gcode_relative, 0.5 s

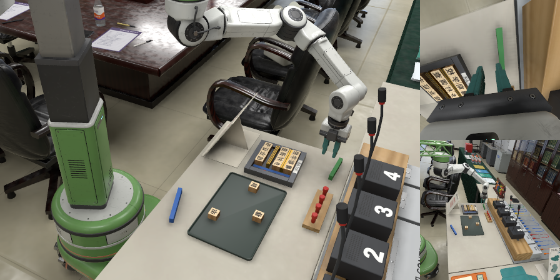R 850 -102 88, -1 0 -100, 88 -48 -1, 27. Base. Camera 429 -1313 1042, -1 80 -61, 100 3 3

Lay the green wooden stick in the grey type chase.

G91 G1 X29.6 Y-1.0 Z-25.6 A0.0 B0.0 C-0.3 S26.9
